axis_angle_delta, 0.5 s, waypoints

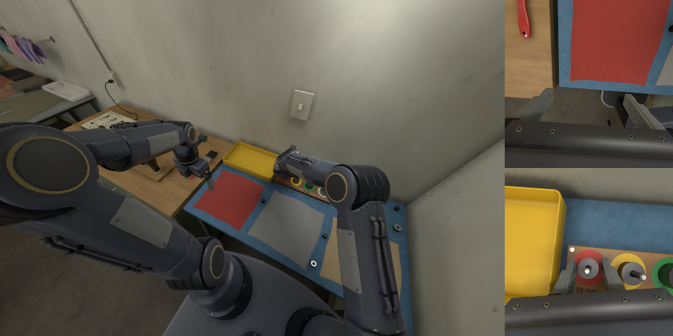R 592 142 873, 41 7 -91, 18 -98 0, 38. L 282 396 1026, 0 0 -100, 0 -100 0, 110. Base. Camera 41 39 1541, 58 31 -76, 47 -88 0

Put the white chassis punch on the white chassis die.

right position: -0.6 -2.2 6.6; rotation: 0.15 0.04 -0.99 0.4; gripper: 5.2
left position: 0.0 0.0 0.0; rotation: 0.71 -0.71 0.04 0.1
base: 0.0 0.0 0.0
